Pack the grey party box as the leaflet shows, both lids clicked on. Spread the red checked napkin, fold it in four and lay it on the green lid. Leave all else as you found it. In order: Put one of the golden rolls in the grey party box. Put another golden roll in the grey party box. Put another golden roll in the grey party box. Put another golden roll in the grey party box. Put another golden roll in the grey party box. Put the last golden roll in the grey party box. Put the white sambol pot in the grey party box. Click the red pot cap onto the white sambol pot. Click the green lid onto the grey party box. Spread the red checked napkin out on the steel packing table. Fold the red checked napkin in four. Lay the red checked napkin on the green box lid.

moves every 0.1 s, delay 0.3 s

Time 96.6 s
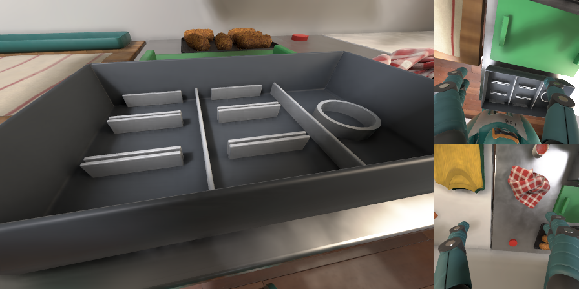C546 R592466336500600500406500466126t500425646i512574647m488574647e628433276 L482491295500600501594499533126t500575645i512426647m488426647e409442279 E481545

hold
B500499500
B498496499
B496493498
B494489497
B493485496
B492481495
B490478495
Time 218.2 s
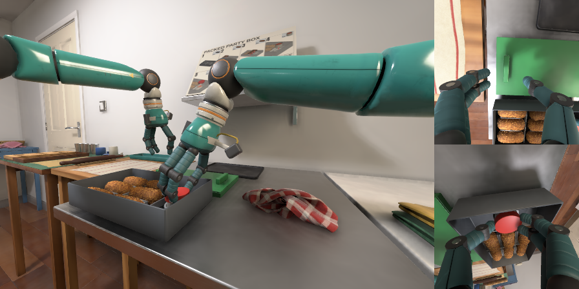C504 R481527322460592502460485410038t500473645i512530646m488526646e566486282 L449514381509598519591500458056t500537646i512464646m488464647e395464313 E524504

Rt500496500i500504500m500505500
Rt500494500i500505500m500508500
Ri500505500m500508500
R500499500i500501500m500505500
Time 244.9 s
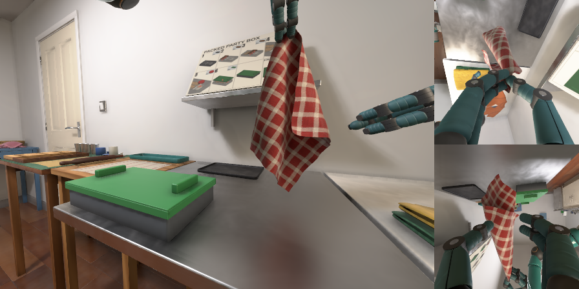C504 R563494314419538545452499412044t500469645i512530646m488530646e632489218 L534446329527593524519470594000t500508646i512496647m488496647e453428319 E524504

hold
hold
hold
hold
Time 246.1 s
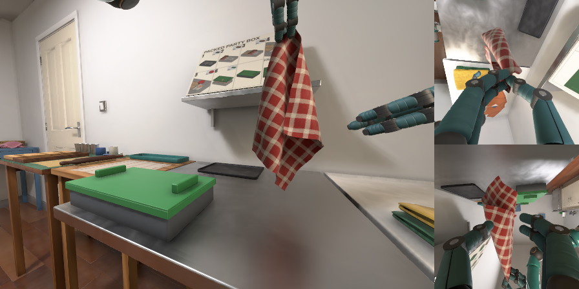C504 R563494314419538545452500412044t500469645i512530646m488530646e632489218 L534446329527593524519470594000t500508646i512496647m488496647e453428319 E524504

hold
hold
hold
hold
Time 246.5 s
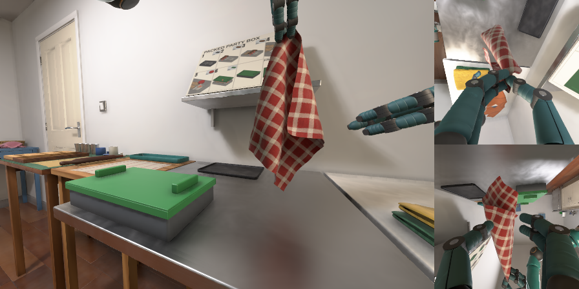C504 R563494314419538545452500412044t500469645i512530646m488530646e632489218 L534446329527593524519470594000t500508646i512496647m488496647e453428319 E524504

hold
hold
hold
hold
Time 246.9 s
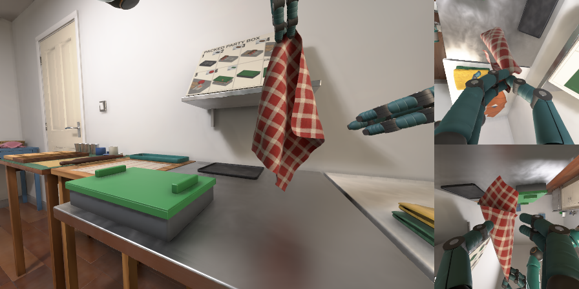C504 R563494314419538545452500412044t500469645i512530646m488530646e632489218 L534446329527593524519470594000t500508646i512496647m488496647e453428319 E524504

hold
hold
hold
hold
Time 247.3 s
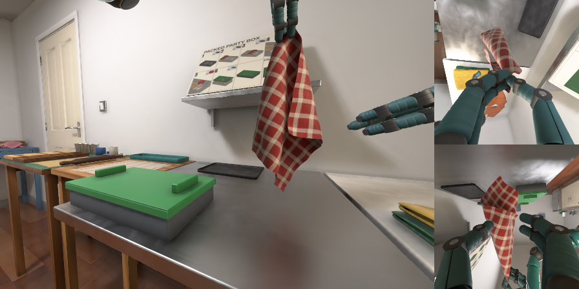C504 R563494314419538545452500412044t500469645i512530646m488530646e632489218 L534446329527593524519470594000t500508646i512496647m488496647e453428319 E524504

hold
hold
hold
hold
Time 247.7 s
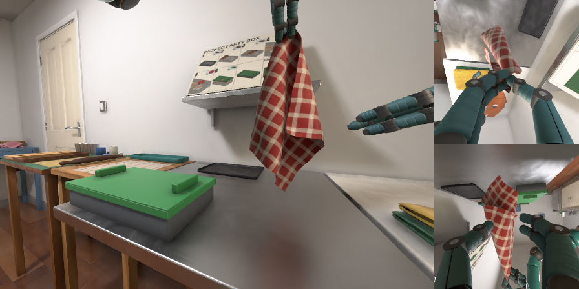C504 R563494314419538545452500412044t500469645i512530646m488530646e632489218 L534446329527593524519470594000t500508646i512496647m488496647e453428319 E524504

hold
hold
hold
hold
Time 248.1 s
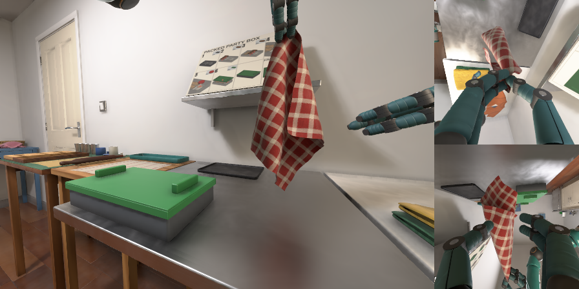C504 R563494314419538545452500412044t500469645i512530646m488530646e632489218 L534446329527593524519470594000t500508646i512496647m488496647e453428319 E524504

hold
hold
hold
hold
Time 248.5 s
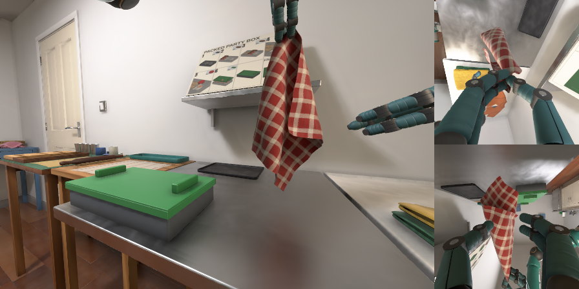C504 R563494314419538545452500412044t500469645i512530646m488530646e632489218 L534446329527593524519470594000t500508646i512496647m488496647e453428319 E524504

R500500500500501500500 L500500500499498500500
R499500499500503500500 L500500500498495500500
R498500499500505500500 L500500500498491500500
R497499499500506500500 L500500500497489499500
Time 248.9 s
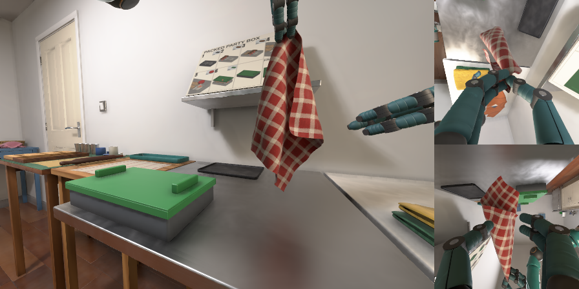C504 R563494314419538545452500412044t500469645i512530646m488530646e632489218 L534446329527593524519470594000t500508646i512496647m488496647e453428319 E524504

R497499498500508500500 L501499500496486499500
R497500498500510500500 L501499500495483499500
R496500498500512500500 L501500499495480499500
R495499499500512500500 L500500500494478499500
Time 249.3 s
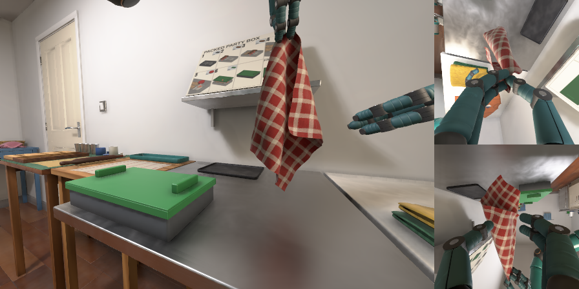C504 R562494314423538551445500416044t500469645i512530646m488530646e632488216 L534446330524594524505474597000t500508646i512496647m488496647e454428318 E524504

R496499499500511500500 L500500500494477499500
R496500499500510500500 L500500500494478499500
R497500498500509500500 L501500500494478499500
R497499498500508500500e500481497 L501500501494477499500
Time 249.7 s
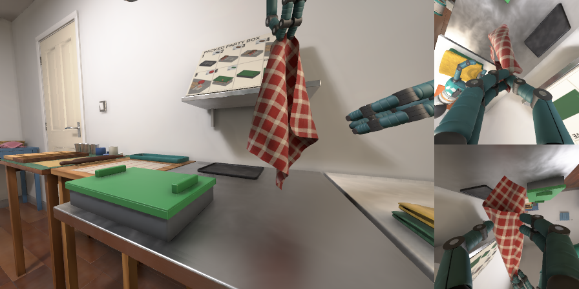C504 R561494313432538563432500427044t500469645i512530646m488530646e634481211 L534446330519596522475483595000t500508646i512496647m488496647e456426317 E524504

R497500499500508500500 L500500501493477499500
R496499500500508500500 L500500500493477499500e504496496
R494499500500508500500 L500500500494478498500e501489493
R493499501500509500500 L501499500494478498500
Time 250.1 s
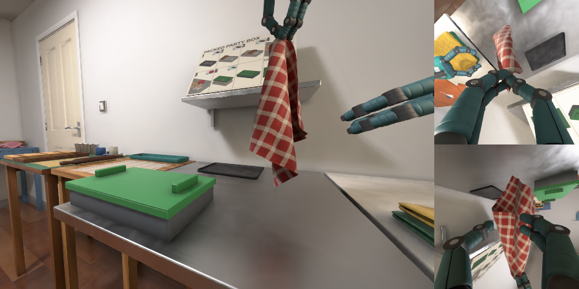C504 R559494313441538572423501436044t500469645i512530646m488530646e634473209 L534446330514597519444492583000t500508646i512496647m488496647e460425316 E524504

R491500503499512500500 L500499501494479499500
R488498505500513501500 L500500500495482499500
R485497509501511501500 L500500500496485499500
R483497511500508500500 L500500500496487499500
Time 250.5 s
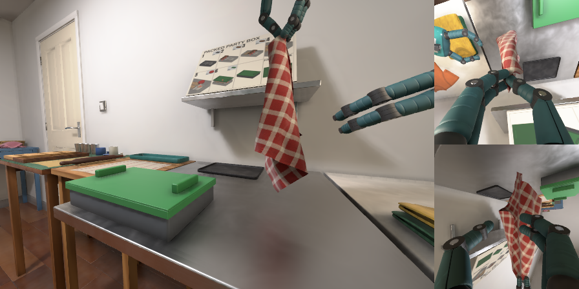C504 R557493313451538578416501447044t500469645i512530646m488530646e634474210 L534446329511599513420501560000t500508646i512496647m488496647e461422313 E524504

R484498510500505500500 L500500500497490500500
R487499509 L500500501498493500500
R490499507 L500500500
R493499505 L500500500
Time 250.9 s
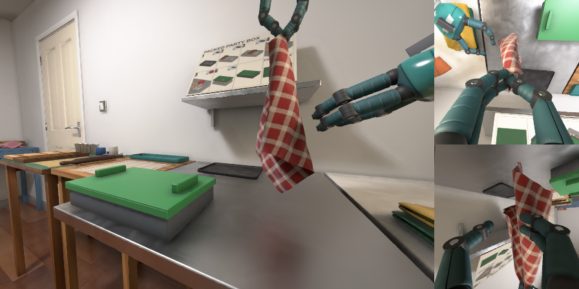C504 R551492317462537585409500459044t500469645i512530646m488530646e632485222 L534446329510599509409505541000t500508646i512496647m488496647e462421313 E524504

hold
R499500501
hold
hold
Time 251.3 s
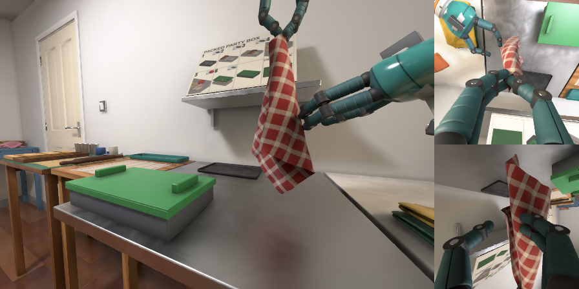C504 R547492320463537585408500460044t500469645i512530646m488530646e629488229 L534446329509599508407506537000t500508646i512496647m488496647e462421313 E524504

hold
hold
hold
hold
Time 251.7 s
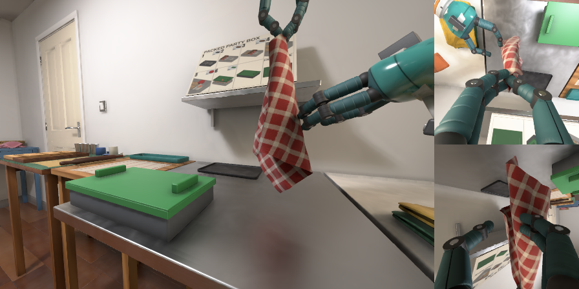C504 R547492320463537585408500460044t500469645i512530646m488530646e629488230 L534446329509599508407506537000t500508646i512496647m488496647e462421313 E524504

hold
hold
hold
hold
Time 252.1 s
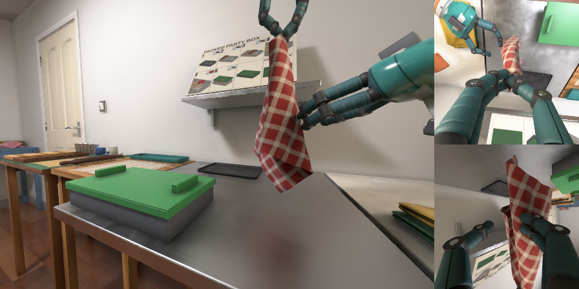C504 R547492320463537585408500460044t500469645i512530646m488530646e629488230 L534446329509599508407506537000t500508646i512496647m488496647e462421313 E524504

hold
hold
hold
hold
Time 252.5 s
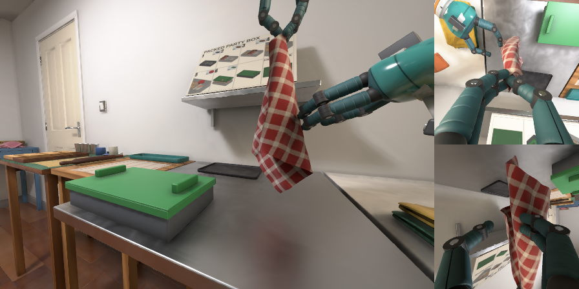C504 R547492320463537585408500460044t500469645i512530646m488530646e629488230 L534446329509599508407506537000t500508646i512496647m488496647e462421313 E524504

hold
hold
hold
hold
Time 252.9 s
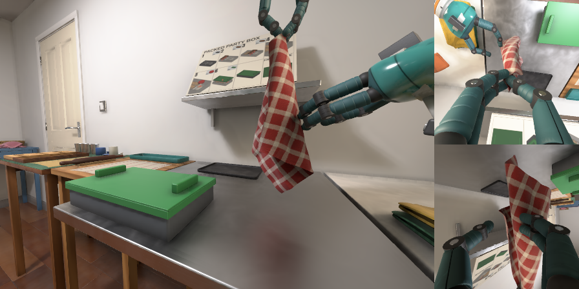C504 R547492320463537585408500460044t500469645i512530646m488530646e629488230 L534446329509599508407506537000t500508646i512496647m488496647e462421313 E524504

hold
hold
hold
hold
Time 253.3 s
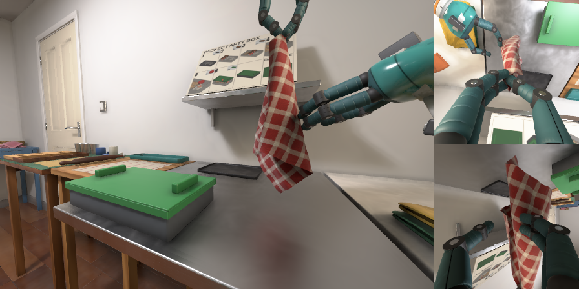C504 R547492320463537585408500460044t500469645i512530646m488530646e629488230 L534446329509599508407506537000t500508646i512496647m488496647e462421313 E524504

R503503502500496500500
R507507504499491500500t500507499i500495500m500495500
R510511507499486499500t500503500i500497500m500497500
R511512510500483500500t500506499i500496499m500495499e506474488
R508510514500484500500t500515496i500488497m500488497
